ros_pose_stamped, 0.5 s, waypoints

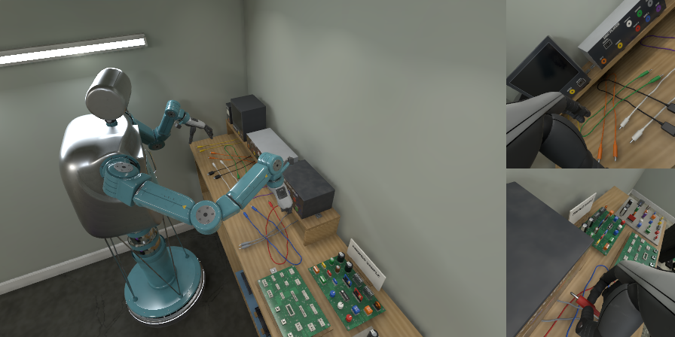R 587 -370 975, 16 42 -89, 1 -91 -42, 0, tips 19 35 106, 19 56 108, 7 45 62. L 415 240 986, 0 0 -100, -100 0 0, 96, tips 15 12 123, 21 -106 124, 4 -106 125. Base. Camera 219 -1002 1743, 29 73 -62, 92 -40 -4
right_pose: {position: {x: 0.5869, y: -0.3704, z: 0.9748}, orientation: {x: -0.973, y: 0.014, z: -0.080, w: 0.217}}
right_gripper: {position: 0.0001}
right_thumb: {thumb_x: 0.0187, thumb_y: 0.0353, thumb_z: 0.1060}
right_index: {index_x: 0.0194, index_y: 0.0557, index_z: 0.1080}
right_middle: {middle_x: 0.0067, middle_y: 0.0453, middle_z: 0.0618}
left_pose: {position: {x: 0.4153, y: 0.2398, z: 0.9859}, orientation: {x: 0.707, y: -0.707, z: 0.000, w: 0.000}}
left_gripper: {position: 0.0960}
left_thumb: {thumb_x: 0.0151, thumb_y: 0.0120, thumb_z: 0.1231}
left_index: {index_x: 0.0212, index_y: -0.1057, index_z: 0.1242}
left_middle: {middle_x: 0.0041, middle_y: -0.1062, middle_z: 0.1253}
base: {forward: 0.0000, left: 0.0000, turn_left: 0.000}

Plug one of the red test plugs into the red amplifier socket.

right_pose: {position: {x: 0.6005, y: -0.3712, z: 0.9755}, orientation: {x: -0.975, y: 0.016, z: -0.051, w: 0.215}}
right_gripper: {position: 0.0005}
right_thumb: {thumb_x: 0.0197, thumb_y: 0.0429, thumb_z: 0.1026}
right_index: {index_x: 0.0206, index_y: 0.0461, index_z: 0.1021}
right_middle: {middle_x: 0.0067, middle_y: 0.0448, middle_z: 0.0624}
left_pose: {position: {x: 0.4154, y: 0.2398, z: 0.9862}, orientation: {x: 0.707, y: -0.707, z: 0.000, w: 0.000}}
base: {forward: 0.0002, left: 0.0000, turn_left: 0.000}
